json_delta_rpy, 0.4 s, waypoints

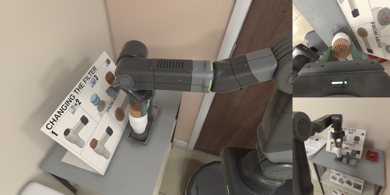R 571 -98 1034, 0 0 -100, 77 -64 0, 57. Base. Camera 488 311 1558, 8 -66 -75, -99 -10 -2

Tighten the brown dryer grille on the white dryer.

{"arm": {"position": {"x": -0.1, "y": 0.1, "z": 0.2}, "rotation": {"roll": 0.0, "pitch": 0.1, "yaw": -40.4}, "grip": 0.65}}
